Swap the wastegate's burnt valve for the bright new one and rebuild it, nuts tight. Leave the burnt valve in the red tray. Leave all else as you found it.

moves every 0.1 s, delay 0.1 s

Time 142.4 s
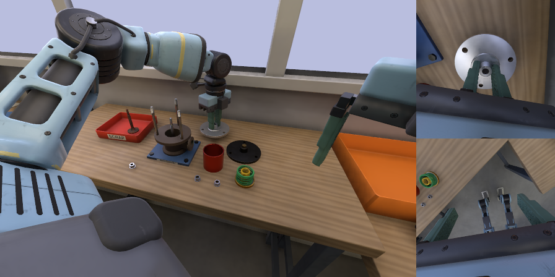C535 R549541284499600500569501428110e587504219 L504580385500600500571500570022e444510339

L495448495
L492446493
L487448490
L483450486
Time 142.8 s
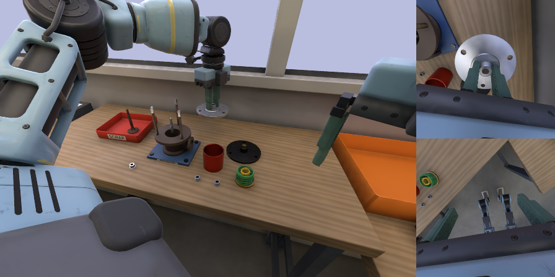C535 R549541284499600500569501428110e587504219 L501557382500600500571500570022e440502334

L477454481
L473459477
L467466474
L463474471
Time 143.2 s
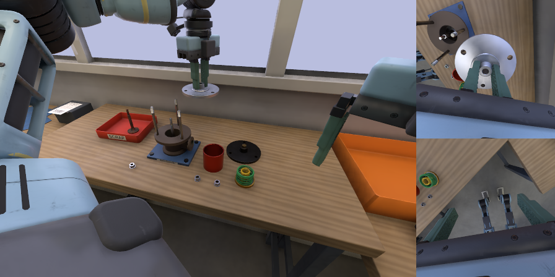C535 R549541284499600500569501428110e587504219 L489539372500600501571500570022e427496328

L461487469
L462501469
L471514477
L483522486499501501500
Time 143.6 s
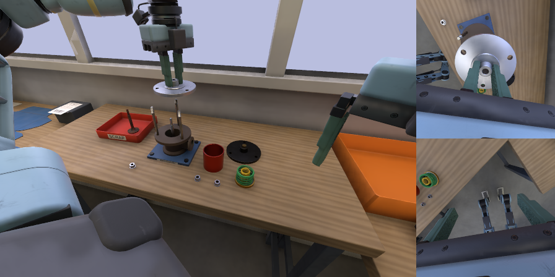C535 R549541284499600500569501428110e587504219 L474538360501600501571499570022e408501324

L493518494
L498509498500500500500
L500503500
hold
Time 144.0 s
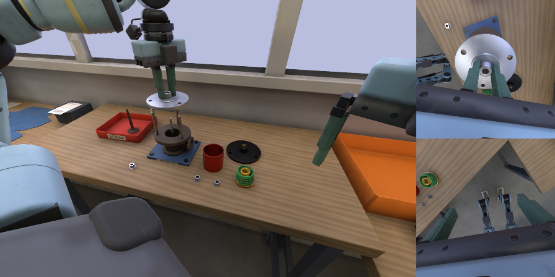C535 R549541284499600500569501428110e587504219 L472544358500600500572500570022e405504324

hold
hold
L500503500499505500500
L499506501498510499500
L499509501499507499500
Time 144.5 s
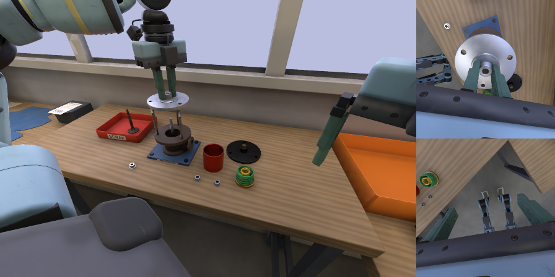C535 R549541284499600500569501428110e587504219 L472545358500600499575500566022e405505325

L499511500
L500513499
L500514500
L500509500
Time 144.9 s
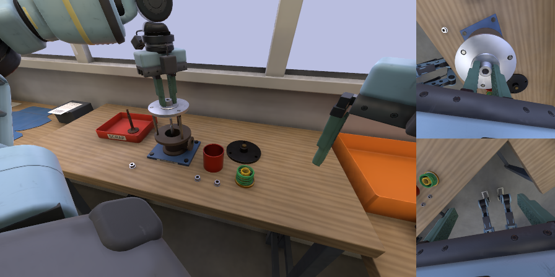C535 R549541284499600500569501428110e587504219 L472550358501600499578500563022e403508326

L500502500
hold
hold
L500510499
L500521499
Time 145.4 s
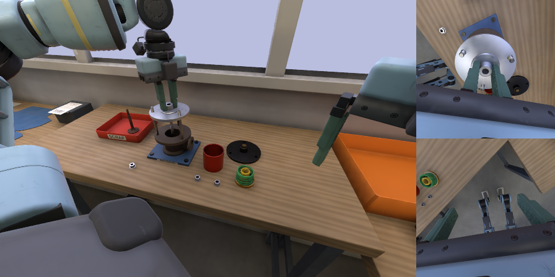C535 R549541284499600500569501428110e587504219 L472552358501600499578500563022e403509326

L500524500
L500522501
L500521501
L500519499
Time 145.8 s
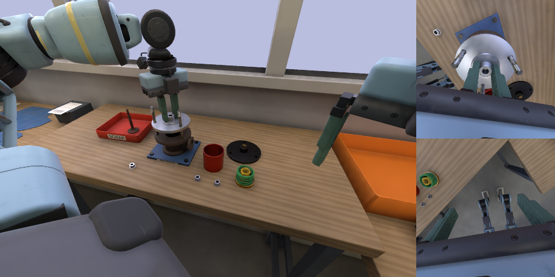C535 R549541284499600500569501428110e587504219 L472563358501600499578500563022e401514328

L500513500
L499509500
L500505500e500506502
L500502500
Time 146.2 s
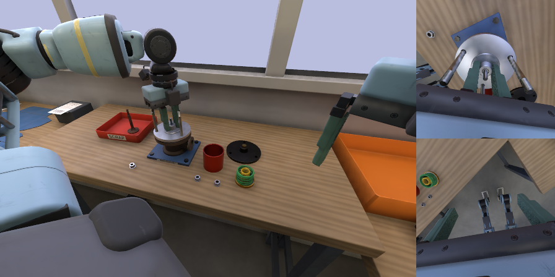C535 R549541284499600500569501428110e587504219 L472569358501600499578500563022e401517329

hold
hold
hold
L500501500500500500514
hold
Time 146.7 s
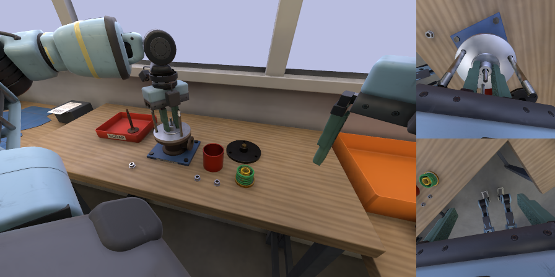C535 R549540284499600500569501428110e587504219 L472569358501600499578500563022e401517329

hold
hold
hold
hold
L500485500
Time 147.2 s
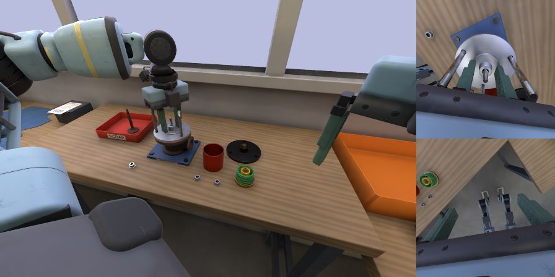C535 R548540284499600500569501428110e587504219 L472569358501600499578500563036e401517329

L500470500
L500464500
L501464499
L506464496
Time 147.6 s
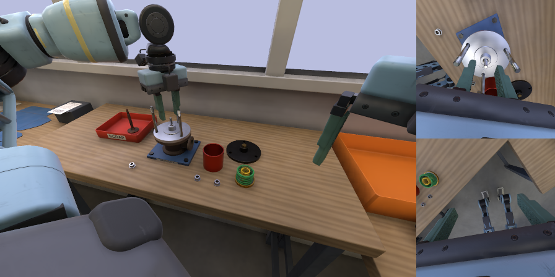C535 R549540284499600500569501428110e587504219 L472554358501600499578500563036e402510327

L514466492500499500507
L526476484500498501500
L536488477500498501508
L540500475
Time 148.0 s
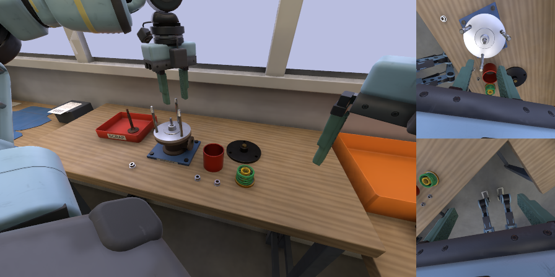C535 R548540284499600500569501428110e587504219 L482544352500600499576501565048e412498324

L541509475500499500506
L540515475500498499500
L539519476500498499506
L537522477500498500500e530498508
